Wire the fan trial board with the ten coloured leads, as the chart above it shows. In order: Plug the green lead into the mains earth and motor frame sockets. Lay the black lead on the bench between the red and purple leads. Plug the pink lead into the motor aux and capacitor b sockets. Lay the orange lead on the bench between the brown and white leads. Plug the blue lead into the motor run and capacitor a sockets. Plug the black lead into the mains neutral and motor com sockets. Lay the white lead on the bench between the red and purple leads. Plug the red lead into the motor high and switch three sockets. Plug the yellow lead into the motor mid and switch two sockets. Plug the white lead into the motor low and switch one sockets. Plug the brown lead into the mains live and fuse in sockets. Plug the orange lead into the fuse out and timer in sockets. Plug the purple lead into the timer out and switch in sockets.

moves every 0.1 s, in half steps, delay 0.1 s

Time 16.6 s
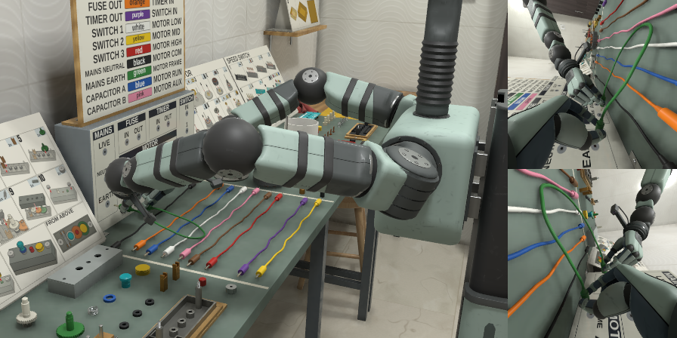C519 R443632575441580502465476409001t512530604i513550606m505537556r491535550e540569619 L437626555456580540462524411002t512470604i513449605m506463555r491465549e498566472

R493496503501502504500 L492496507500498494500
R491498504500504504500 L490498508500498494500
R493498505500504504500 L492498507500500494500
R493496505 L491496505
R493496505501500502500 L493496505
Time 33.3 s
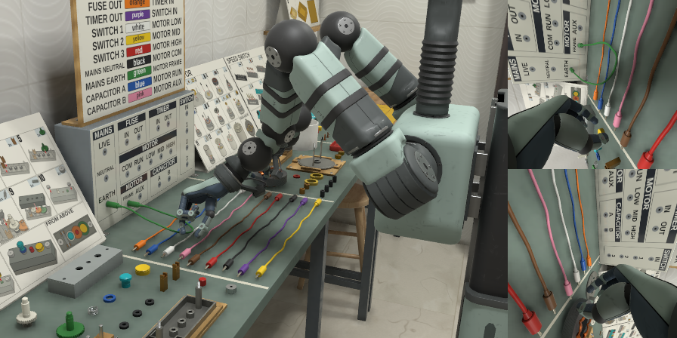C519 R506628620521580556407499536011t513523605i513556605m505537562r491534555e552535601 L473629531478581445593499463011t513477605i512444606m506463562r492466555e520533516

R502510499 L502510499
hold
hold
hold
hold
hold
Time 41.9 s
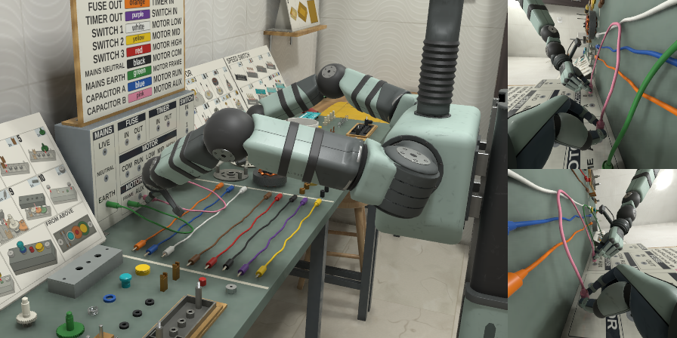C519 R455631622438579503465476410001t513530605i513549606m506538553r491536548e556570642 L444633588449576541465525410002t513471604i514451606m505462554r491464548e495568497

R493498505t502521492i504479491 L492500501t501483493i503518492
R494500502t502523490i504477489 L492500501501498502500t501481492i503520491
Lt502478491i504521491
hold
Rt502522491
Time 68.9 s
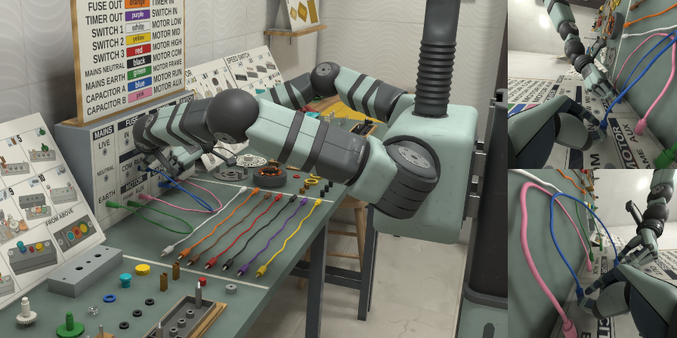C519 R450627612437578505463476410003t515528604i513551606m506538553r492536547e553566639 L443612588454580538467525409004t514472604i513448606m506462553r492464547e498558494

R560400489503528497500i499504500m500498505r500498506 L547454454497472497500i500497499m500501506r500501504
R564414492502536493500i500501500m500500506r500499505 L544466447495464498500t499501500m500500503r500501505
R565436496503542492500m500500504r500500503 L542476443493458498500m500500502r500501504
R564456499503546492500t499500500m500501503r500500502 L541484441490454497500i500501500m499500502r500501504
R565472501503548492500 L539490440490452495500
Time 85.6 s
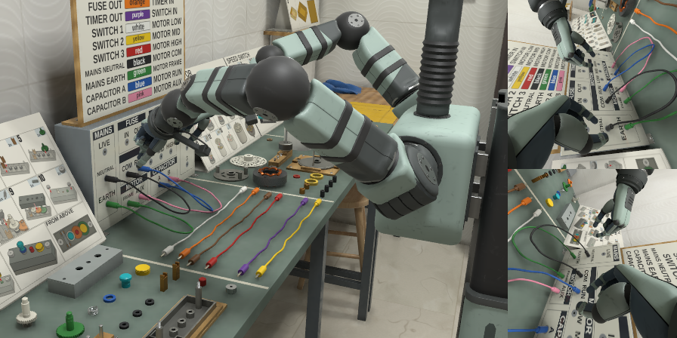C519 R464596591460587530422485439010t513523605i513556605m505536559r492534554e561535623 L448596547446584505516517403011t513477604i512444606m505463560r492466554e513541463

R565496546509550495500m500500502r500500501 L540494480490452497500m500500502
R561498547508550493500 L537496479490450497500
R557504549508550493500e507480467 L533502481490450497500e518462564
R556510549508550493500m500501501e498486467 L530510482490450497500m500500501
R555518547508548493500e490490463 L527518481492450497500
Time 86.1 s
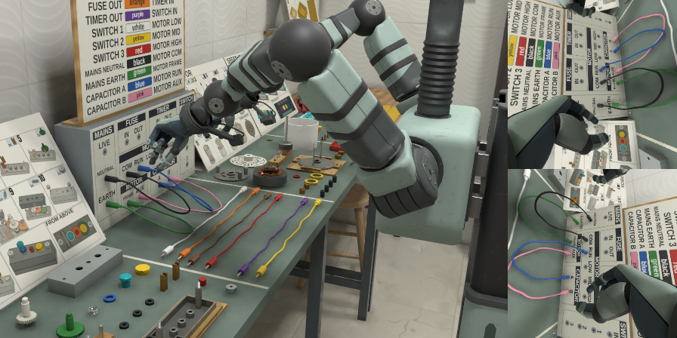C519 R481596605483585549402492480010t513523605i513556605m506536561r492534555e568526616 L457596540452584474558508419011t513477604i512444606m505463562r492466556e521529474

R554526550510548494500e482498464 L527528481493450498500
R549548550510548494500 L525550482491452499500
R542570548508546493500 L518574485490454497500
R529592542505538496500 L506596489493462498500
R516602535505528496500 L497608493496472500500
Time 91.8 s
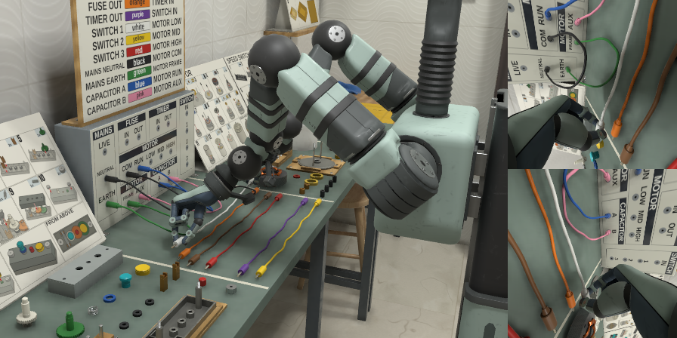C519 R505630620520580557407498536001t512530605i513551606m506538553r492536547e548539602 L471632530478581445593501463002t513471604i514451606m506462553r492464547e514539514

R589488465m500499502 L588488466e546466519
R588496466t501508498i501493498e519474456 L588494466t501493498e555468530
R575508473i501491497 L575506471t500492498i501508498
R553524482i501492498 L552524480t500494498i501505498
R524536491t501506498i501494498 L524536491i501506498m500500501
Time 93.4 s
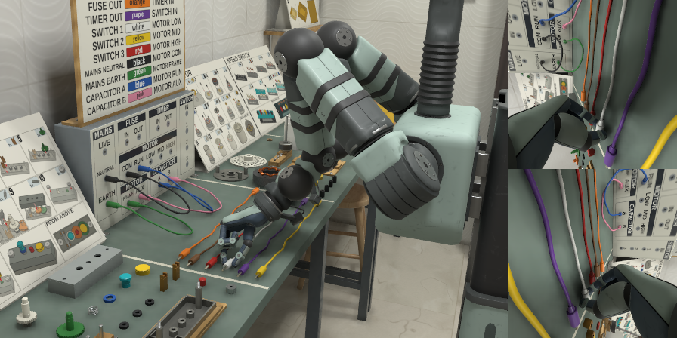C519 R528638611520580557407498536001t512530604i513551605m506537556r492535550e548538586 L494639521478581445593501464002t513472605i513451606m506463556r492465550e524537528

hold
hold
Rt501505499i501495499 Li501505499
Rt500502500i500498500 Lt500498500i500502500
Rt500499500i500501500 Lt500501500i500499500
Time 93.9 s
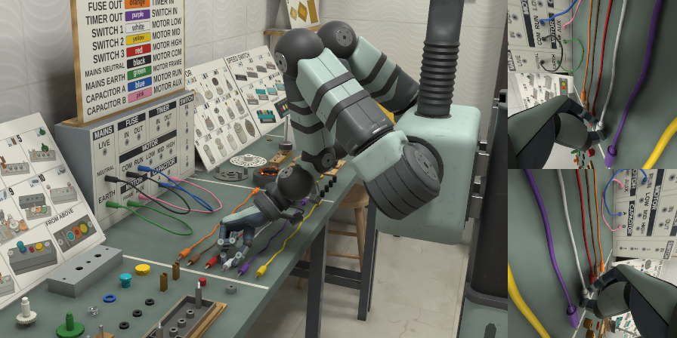C519 R528638611520580557407497536001t512530604i513551606m506537556r492535550e548538586 L494639521478581445593501464002t513472605i513452606m506463556r492465550e524537528

hold
Ri500502500 L501502497t500501500i500498500
Rt500499500 Li500498500
Rt500497500i499504500 Lt500503500i499496500
Rt500495500i499506500 Lt501506500i499491500m500500502r500501502
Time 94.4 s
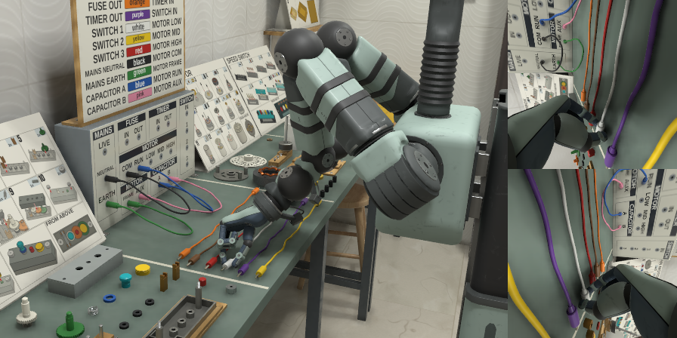C519 R528638611520580557407498536004t512528605i513552605m506537556r492535550e548538586 L494639521478581445593501464005t512474605i513451606m506463556r492465550e524537528

Ri499507500 Lt501506499i499491499m500501503r500501503
Rt500498500 Lt501506499i499492499m500502503r500501504
Ri500502500 Lm500501503
Ri501498500 Li500501500r500500502
Lt502502501m500500502r500500502
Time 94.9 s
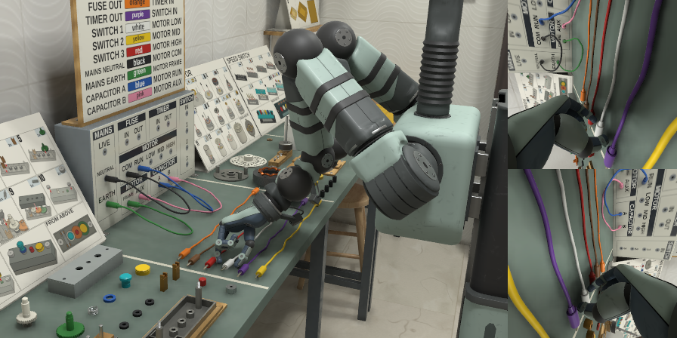C519 R528638611520580557407498536011t511524605i512559605m506537556r492535550e548538586 L494639520478581445593501464015t512480604i512441605m506465560r492466554e524537528

Li501503501
Ri500498500 Lt502501501m500499501
Ri500498500 Lm500499501
Ri500498500 Lt501499500i500501500m499499502
Lt501498500i500503499
Lt501493499i501508498m500500499r500500499
Lt501489498i501511497m500500497r500500497
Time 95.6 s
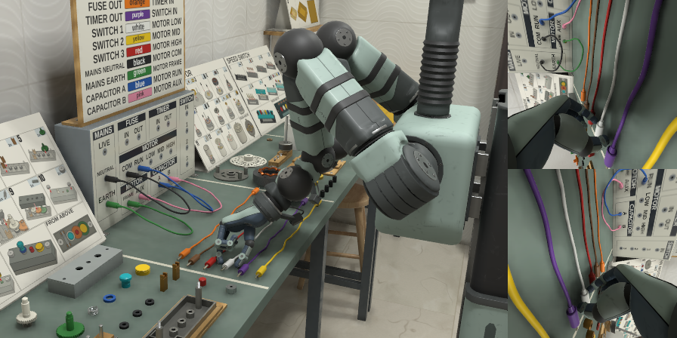C519 R528638611520580557407498536010t511524605i513556606m506537556r492535550e548538586 L494639521478581445593501464013t512480604i513444605m505464562r492466556e524537528

Lt501489497i501510497
Ri500498499 Lm500500497
R502496499 L502496499t501501501i500499501m500500497r500500498
R502482499 L502480499i500498501r500500498
R497462499t501499500i500501500m500500502r500500502 L498458501r500500498
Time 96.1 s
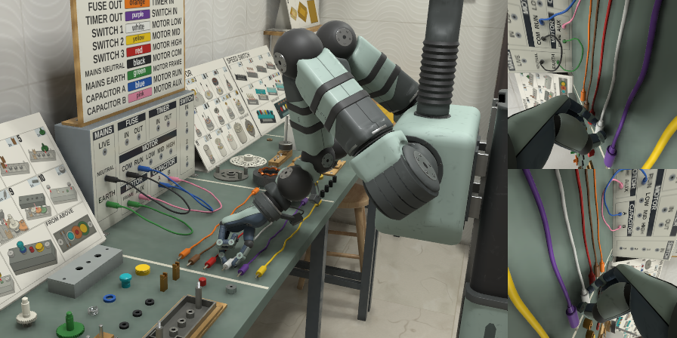C519 R528638611520580557407498536009t511524605i513554605m506537556r492535550e548538586 L494639520478581445593500464004t513474603i514451604m505464558r492466552e524537528

R485442499m500500504r500499504 L486438503i499498500m500499500r500499499
R470434501r500499504 L474434504i499497501
R464466501500498500500m499500504r500499504 L465470505t500503500i499495501m500499504r500500505
R464508501 L465510505
R475526501 L478528504r500501504
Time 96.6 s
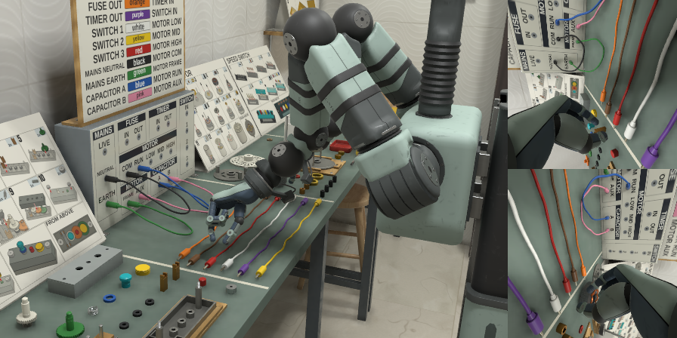C519 R522627611520580557407498535010t512523605i513556605m505537560r492533554e556529592 L488628521478581445593501464008t513475604i513446605m505463559r492466553e527528516

R490522502m500500502 L493524503i500499500m500500502
R504510499 L504512500
R507502497m500500501
L504498499
hold
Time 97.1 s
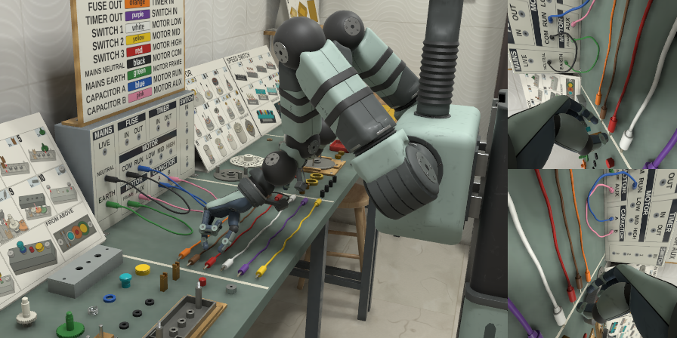C519 R520631611520580557406498535010t512523605i513556605m505536562r492533555e552533590 L487632522478581445593501464011t513477604i513444605m505463562r492466556e524532519

hold
hold
R502500499
hold
hold
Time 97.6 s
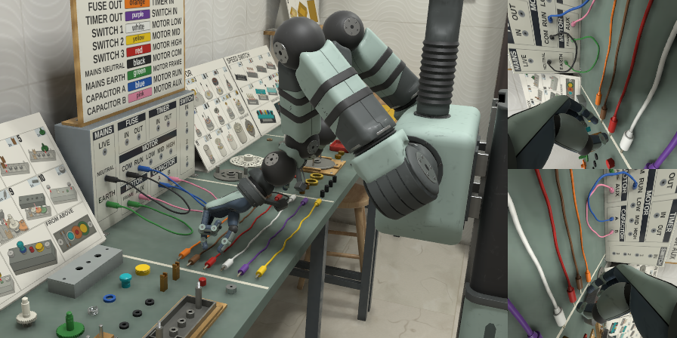C519 R520631611520580557406498535010t512523605i513556605m505536562r492533555e552533591 L486632522478581445593500464011t513477604i513444605m505463562r492466556e524532519

hold
R501514502 L500514500
R504528505 L498528501500502500500e478528515
R504532505 L496530501
R503526501e480524504 L500524500
R502518499 L502516499
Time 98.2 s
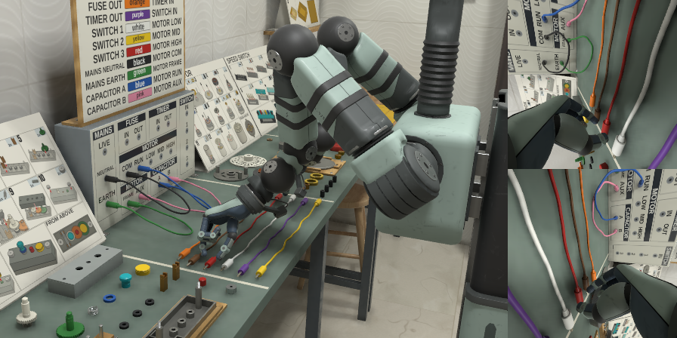C519 R520636612519580557406498535010t512523605i513556605m505536562r492533555e549537590 L486637522478581445593500463011t513477604i513444605m505463562r492466556e521536521

R504510499 L504512499
R504504499
hold
L502502499500500500500t501501501
Rt502499500
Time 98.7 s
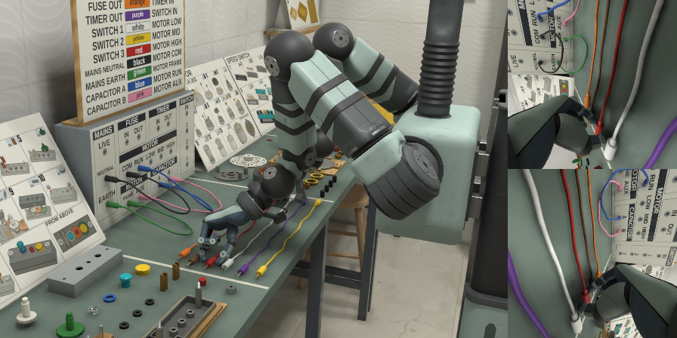C519 R520638611519580557406497535010t511524604i513556605m505536562r492533555e547539590 L486639522477581445593501463011t512477604i513444605m505463562r492466556e520538523

Rt502501500 Lt501500501i500501500
R501502502t501504500i500496500 Lt501496500i501505500
Lt501495500i500505500
Rt501505500 Lt501495500i500505500
Rt501505500i500496500 Lt501495500i501506500
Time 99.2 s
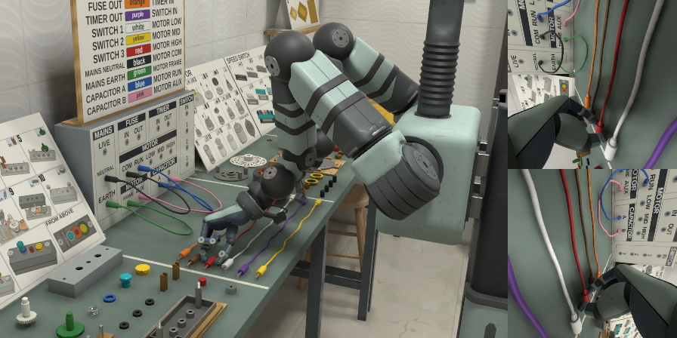C519 R520638612519580557406497535006t511526604i513554605m505536562r492533555e547539590 L486639522477580445593501463007t512474605i513447606m505463562r492466556e520538523

R502502499t501505500i500495500 Lt501495500i501506500
Rt501505500i501495500 Lt501495500i501507500
Rt501505500i501494500 Lt501499500i501506499
Rt501503499i501495499 Lt501495498i502508497r500500499
Rt501507497i501491497m500500498r500501499 Lt501491496i502512495m500500498r500500498
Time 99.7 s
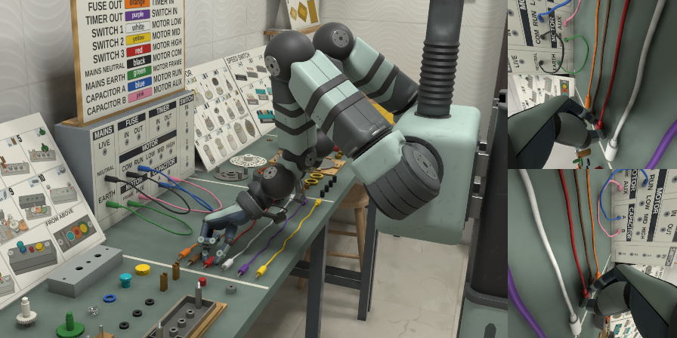C519 R519638612519580557406497535001t512530605i513552606m505536562r492533555e547539590 L485639522477580445593501463002t512471605i513449607m505463562r492466556e520538523

Rt502511496i502487495m500500497r500500497 Lt501488496i502514495m500500497r500500497
hold
Rt501511496i502486495m500500497r500500498 Lm500500497r500500498
Rm500500497r500500498 Lr500500498
R502502499r500500498 Lm500500497r500500498
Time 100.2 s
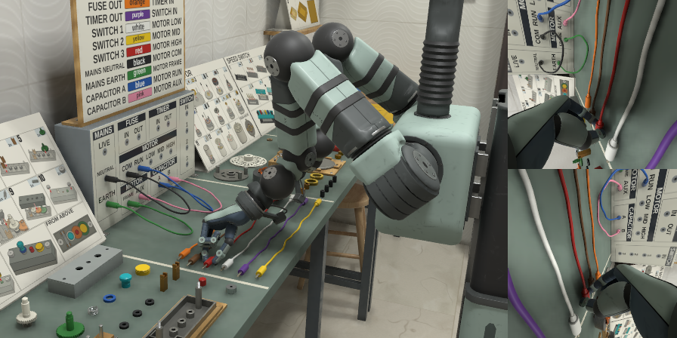C519 R519638612519580557406497535000t512531604i513551606m505537559r492534552e547539590 L485639522477580445593501463001t512470604i513450606m505463558r492466552e520538523

Rm500500497r500500498
Lm500500498r500500498
Ri502487496m500500497r500500498 Lm500500498r500500498
hold
Lm500500498r500499498
Rm500501498r500501498
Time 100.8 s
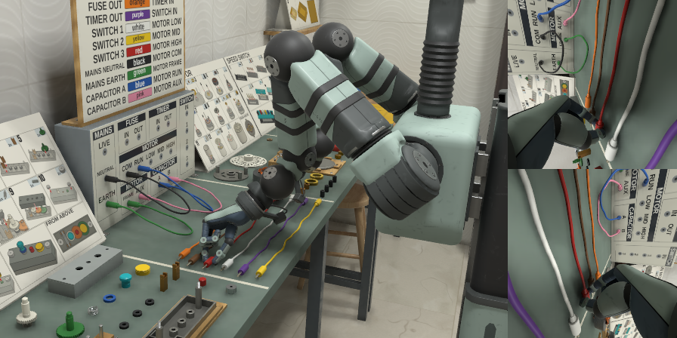C519 R519638612519580557406497535000t512531604i513551606m505537554r492534549e547539590 L485639522477580445593501463001t512470604i513450606m506463555r492466549e520538523

hold
hold
R498482501497498499500 L501480502m500500499r500499499
R493456503498494501500r500501500 L494454507502504499500
R484430508499486503500t501510497i502489496 L486424520503514501500t501491497i502511496
R475420514497476503500t501506499i501493498 L481406533504526500500t501494498i501508497
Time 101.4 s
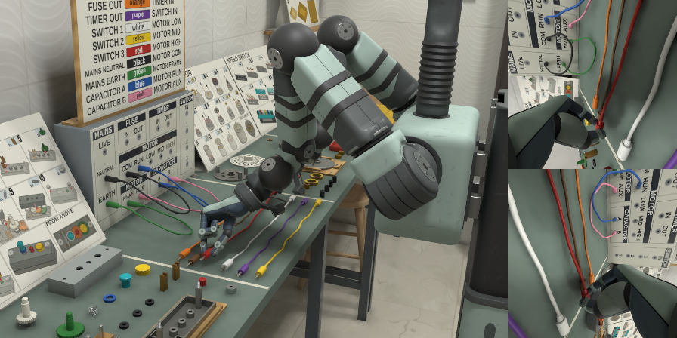C519 R518632612517580557405498532001t512531604i513550606m505538553r492535547e550536592 L484633523476581446592501461001t512470604i513450606m506462553r492464547e522534520

R467428519495464504500t501505499i501494498m500500501r500500501 L476408548507536502500t501495499i501506498m500500501r500500501
R463446525496456506500t501506498m500499502 L473422558507544502500t501494498m500500502r500500502e507470407
R463462527495454508500t501508498i501493498r500500502 L477440569507548502500e494488423
R467472526495452508500t501509497i501492497r500500501 L486454580508548503500t501493498i501506498m500500502e488500442
R472476528497452508500t501510497i501491497r500500499 L499464592508548503500r500501501e486508465
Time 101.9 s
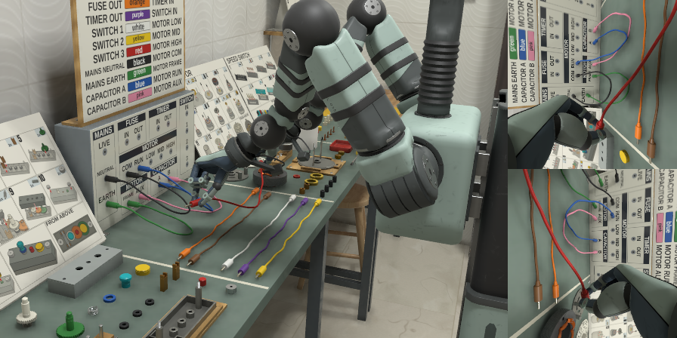C519 R507617618493583556400494497001t512530605i513550606m505537554r492535549e568525613 L477613539458583464571505430002t512471604i513450606m506463555r492464549e526523498

R479480529497454508500t502511496i502490496m500501499 L509470600508548503500e482512481
R483482528497454508500t502512496i502489496r500501498 L513476604510546503500
R482486526496456506500i502488496 L515484606509544501500
R480492527496456506500m500500499 L516492608507544502500t501492498i501508498
R480496527496458506500 L515494606507544502500t501491497i501509497m500500499r500499499
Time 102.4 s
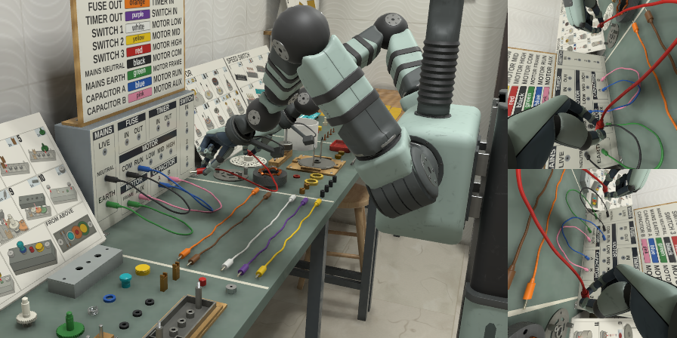C519 R501612626467584544411488457001t512531604i513550605m505538554r492536547e589537644 L479606568447584491536512407002t512471604i513450606m506463556r492465549e522525494

R477500528497458508500 L511496605509542501500t502490497i502510497m500500498
R471506531497456508500 L504498606509542501500t502489496i502511496r500499498
R464516533497456508500 L494504605509544501500t502488496i502512496
R454526537497456508500 L482510603510546503500m500500499
R445538541498456505500 L469518598508546503500
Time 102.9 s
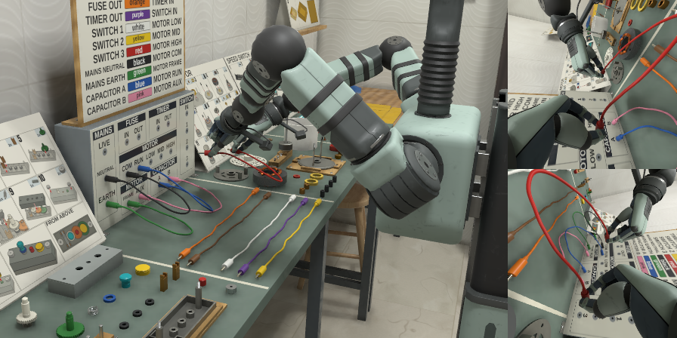C519 R492615634448582523436480426001t512530604i513550605m505538553r492536547e596552656 L480606599448583518496519402001t513470604i513451606m506462554r492464547e514534503

R441548540498458505500 L461524592507544502500
R446550532496464506500 L462528573507536502500
R458544525498474505500 L468530551507528502500
R475530514500484504500 L479524528504518500500
R487520505499490503500 L489518511503510501500
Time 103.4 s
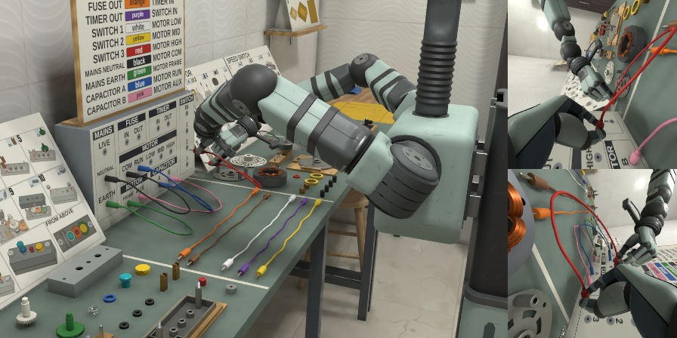C519 R477627643441580503463477410001t512530604i513550605m505538553r492536547e579564656 L471613620456581539464524410001t513470604i513451606m506462553r492464547e506552516

R496508500t501510497i501490497 L498508501t501490497i501510497
R499502498t501507498i501493498 L501504497500502500500t501494498i501507498
Rt501506498i501494498m500500501r500499501 Li501506498m500500501r500500501
Rm500500502r500499502 Lt501495499m500500502
Lr500501502
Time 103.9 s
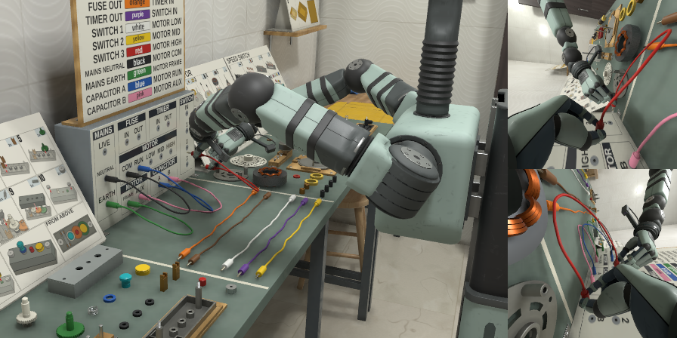C519 R476629643440580501466476409001t512530605i513550606m505538553r492536547e575568655 L470615621457581541461525411002t512471604i513450606m506462554r492464548e504556518

Rm500499502r500499502 Lt501494498
R502496495 L500496496
hold
hold
R503498497
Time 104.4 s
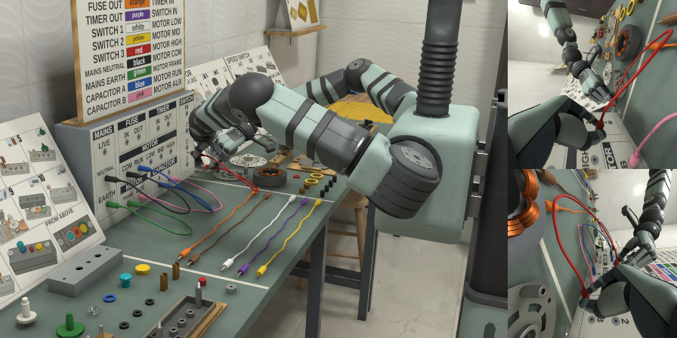C519 R476629643440580501466476409001t512530604i513551605m506537556r492535550e575567655 L470615621457581541461525411002t513471604i513450606m506462555r492465549e504556518

hold
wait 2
B505501500
B513504500
B517505500
B513504500
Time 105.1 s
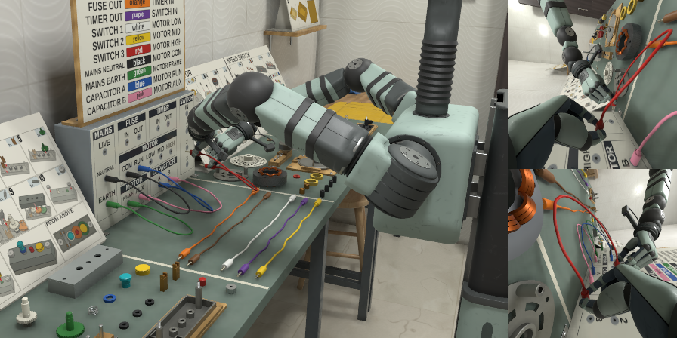C519 R475628643440580501466476409001t512530604i513551605m506537556r492535550e573567655 L468614621457580541461525411002t513471604i513450606m506462555r492465549e502556518

hold
hold
hold
hold
hold
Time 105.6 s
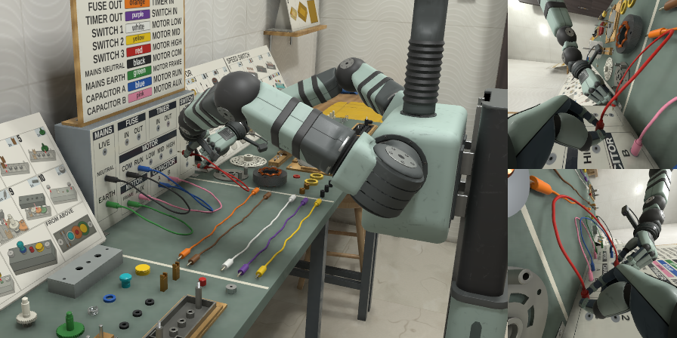C519 R471628644440580501466476409001t512530604i513551605m506537556r492535550e570567656 L465614622457580541461525411002t513471604i513450606m506462555r492465549e499556519

hold
hold
hold
hold
hold
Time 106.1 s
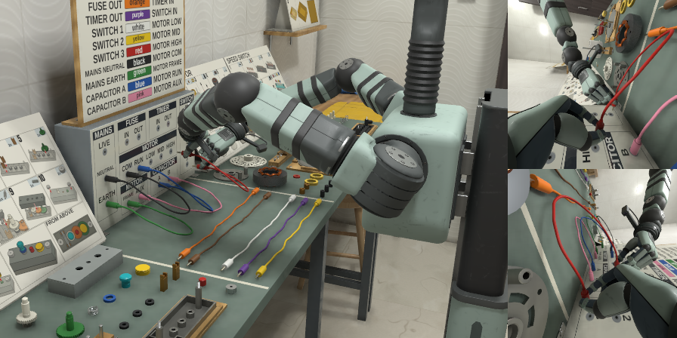C519 R470629643440580501466476409001t512530604i513551605m506537556r492535550e570567656 L464615622457581541461525411002t513471604i513450606m506462555r492465549e499556519

hold
hold
hold
hold
R496498500501502502500 L496498500
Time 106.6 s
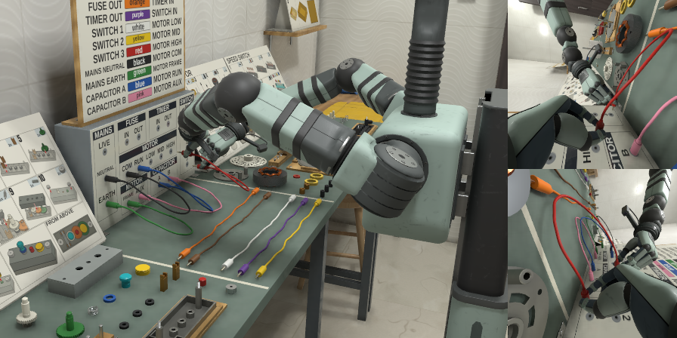C519 R470629643440580501466476409001t512530604i513551605m506537556r492535550e570567656 L464615622457581541461525411002t513471604i513450606m506462555r492465549e498556519

R490498502501506504500 L490500502500498500500
R488500502503508503500 L488502502500496500500
R490500502503506501500 L487500501
R492498501501504502500 L489498500502498499500
R492498501 L492498501
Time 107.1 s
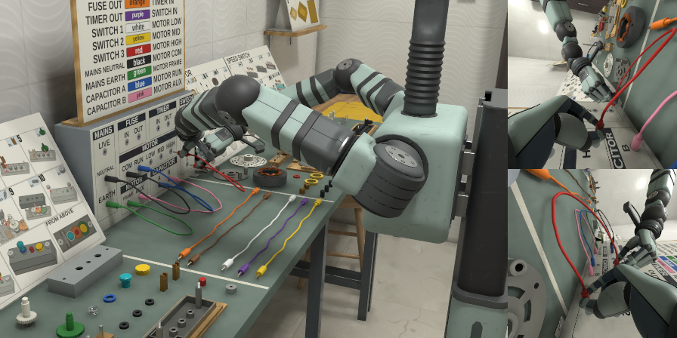C519 R467629645439579505462476411001t512530604i513551605m506537556r492535550e569568655 L460615623457581540463525410002t513471604i513450606m506462555r492465549e498558520

R492498501 L494498502
R494498500 L494498500
hold
L501498497500500500500
hold
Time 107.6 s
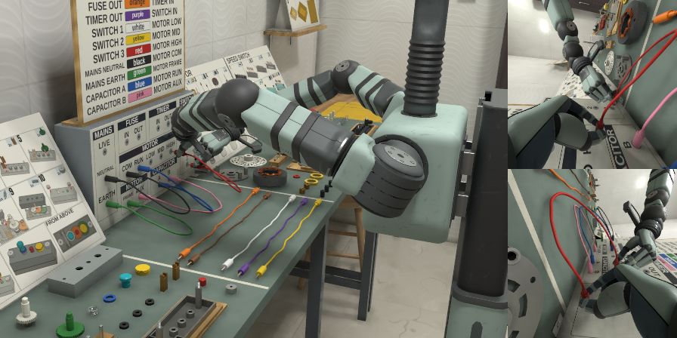C519 R465629645438579505462476411001t512530604i513551605m506537556r492535550e567569655 L459615623457581540463525410002t513471604i513450606m506462555r492465549e498560521

R501498497 L501498497
hold
hold
hold
hold
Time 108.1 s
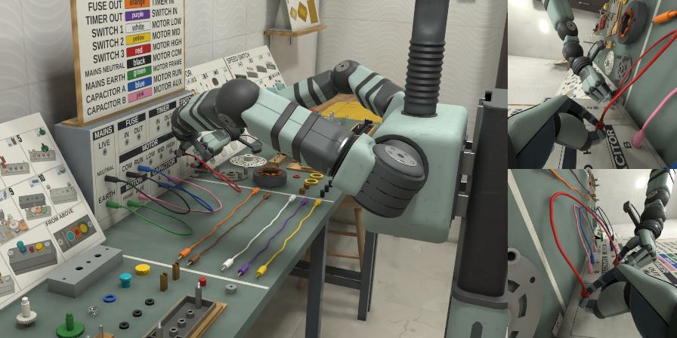C519 R465629645438578505462476411001t512530604i513551605m506537556r492535550e567569655 L459615623457581540463525410002t513471604i513450606m506462555r492465549e498560521

hold
hold
hold
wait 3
R500496500499498498500t501510497i501491497 L499498498499498496500t500490497i501509497
R498496501498496494500t502511497i502490497m500501499r500501499 L497496499498496494500t501489497i502510497m500500499r500499499
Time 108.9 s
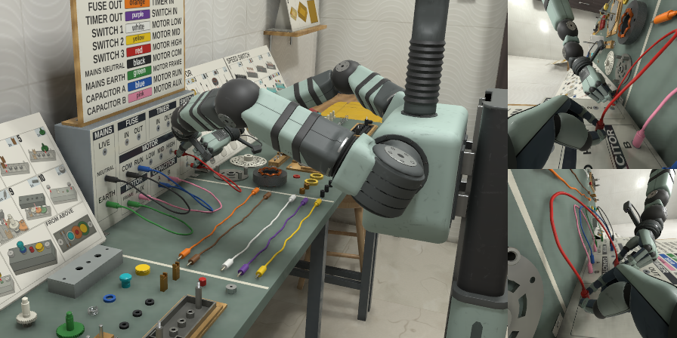C519 R465629645438578505462476411001t512530604i513551605m506537556r492535550e567569655 L459615623457581540463525410002t513471604i513450606m506462555r492465549e498560521

R496498501m500501498r500501498 L497496499499498496500
R494498502 L495498498m500500498r500499498
R494498500t501511496i501489496 L495500498
R494498500t501513495i501486495m500500499 L493500498t500488496i501513495
R492498501t501515494i502484494r500501499 L491498499t501486495i502515494
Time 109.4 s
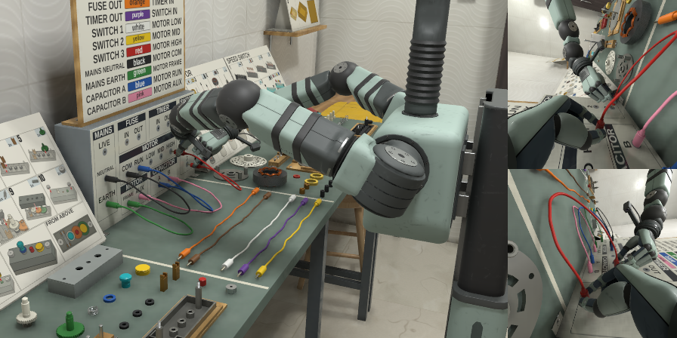C519 R465629646440580503463476410001t513531605i514551606m506538554r492536548e565570654 L458615624459582539465525410001t513470604i514450606m506462553r492464548e499560522

Rt501518493i503483493 L491500499t501484494i503517493
R493500503t501519492i503481492 L491502499t501482493i503518493
R494500502502500499500t502521491i503479491 Lt500480491i502520491
L496498500t500479491i501521490
Lt502479491
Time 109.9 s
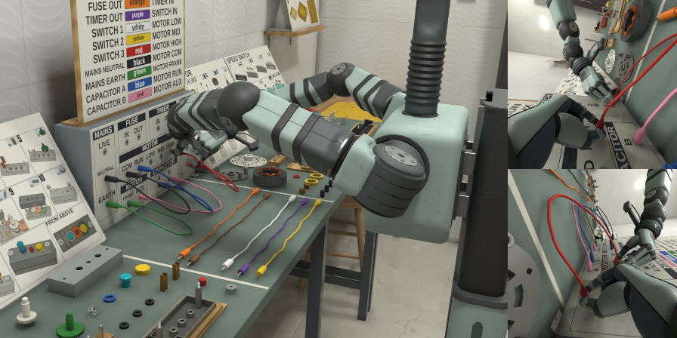C519 R463629647440580503463476410000t514532604i518550606m506537553r492537547e564570653 L457615624459583539465525410000t513470604i514451606m506463553r492464547e499561523

Lt502480492
hold
hold
hold
hold
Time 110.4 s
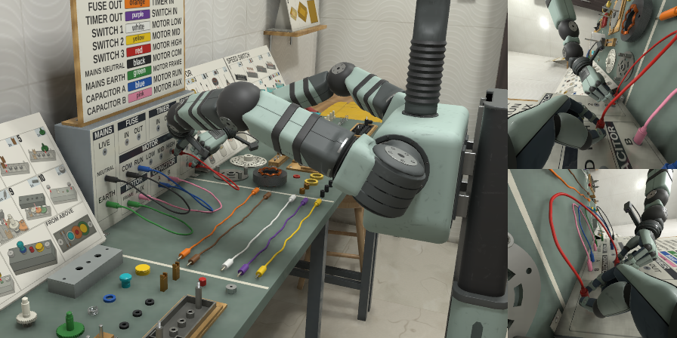C519 R464629647441580503463477410000t514532604i516550606m506537553r492537547e564570653 L457615624459582539466525410000t513470604i516451606m506463553r492464547e499561523

hold
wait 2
Rt503524489i502475488 L493500498t502476489i502524488
Rt504529485i503471484 L489500498t504471485i504529484
Rt504530484i504470483 L484500498t504470484i504530483
L481500496
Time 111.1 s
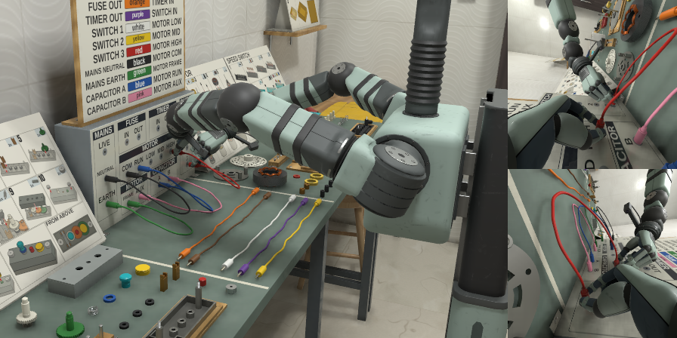C519 R464629646440580503463477410000t513532604i514550605m506537553r492537547e564570653 L456615624459583539465525410000t514469604i514451606m506463553r492464547e499562524

Rt505530484 L478500498
R496500501 L475500497
L475500497
L477502496
R496500501 Lt501471485
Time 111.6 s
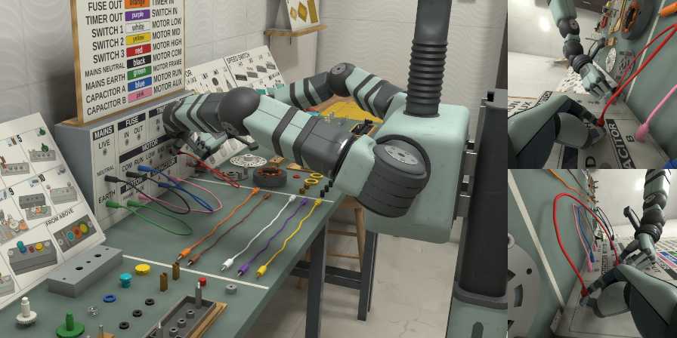C519 R464629646440580503463476410000t513532604i514550605m506537553r492537547e563570653 L455615625460583539464525410000t516469604i514451606m506463553r492464547e499564525

R494500502
R491500504 L485500495
R488500507 L490500497
R484498508 L493502498
R482498509 L496502500
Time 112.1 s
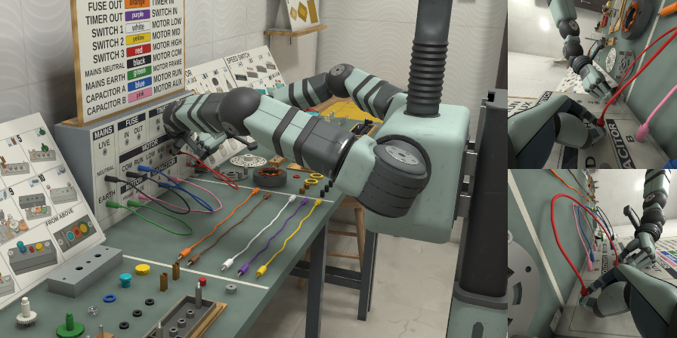C519 R463629647441581503464476410000t514532604i514550605m506537553r492537547e562571653 L455615625459583539465525410000t515469604i514451606m506463553r492464547e499565525

R481500512 L496502500
R481500512
Rt501529484
Lt501471485i506531482
hold
Rt499529484
Rt498523490i504476489 L496500500t500478490i504524488
R498500505t499508497i501491497 L497500499t500492497i501509497
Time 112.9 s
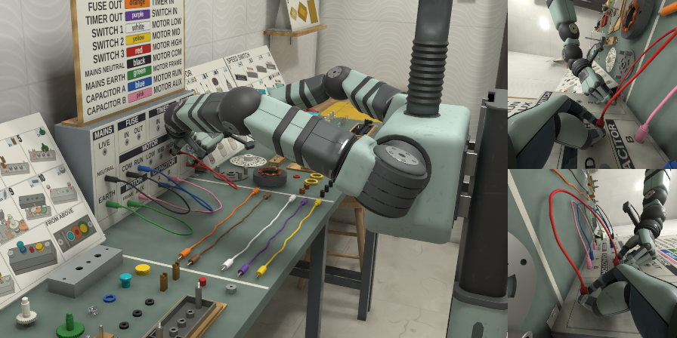C519 R461629647441581502464476410000t517532604i514550605m506537553r492537547e560573652 L455615625459582539465525410000t514469604i514451606m506463553r492464547e499564525

R504500500t500499500i500501500 L499500498t501500500i500499500
R504500500 Lt500501500
R504496500t501499500 L501498497i500499500
R513478495500502500500t500499500i500499500 L512482491500498500500t500501500
R524454489500504500500t500497500i500501499 L522462481500496500500t500502500i500498500
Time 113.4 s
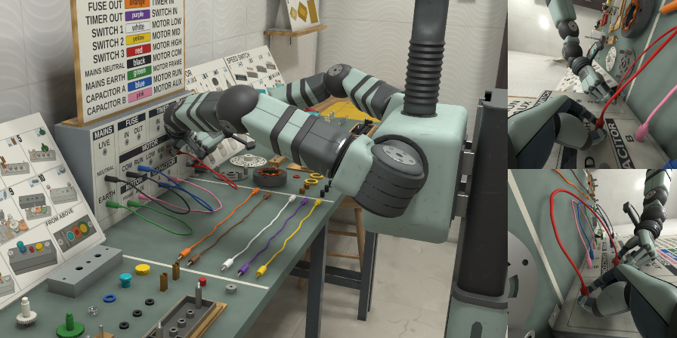C519 R462628648441580503463476410002t517531604i513554606m506537553r492537547e562571653 L455615625459583538466525409003t515471604i513448606m506463553r492464547e499563525

R535420480502510499500t499493500i500504499m500500502r500499502 L531442464498490501500t499506500i499495499m500500502r500501502
R542398471502518499500t497493500i499503499m500498504r500498505 L535436448496482500500i499496499m500502504r500501504
R548394464503528497500t497495500i499502500m500498506r500498505e570424498 L535440429496472500500m500501506r500501504e523420442
R551408461504536494500t497498500m500499506r500498506e570432492 L531452415493464498500t499502500m500500503r500501505e528424440
R551432459503542492500m500500502r500499504e561440485 L530466405493456498500m500500502r500501504e536428443
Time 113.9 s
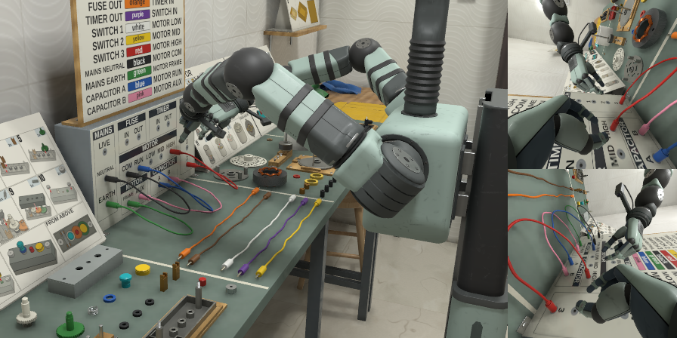C519 R472606642443581515448478418010t514524604i513556605m506535558r492534551e577554654 L462601612453583528482522404010t514477604i513444605m506464558r492465551e503545513

R553454460503546492500m500500502e548446479 L529476399491452499500m499500502r500501504
R553470460505548492500m500500502e532450472 L526484396490452497500
R551478459505548492500m500501503r500500501 L524490396490452497500
R549486460505548492500t499500500m500501501 L522494395491450499500m500500502
R549492460505548492500m500501501 L522496395489450498500
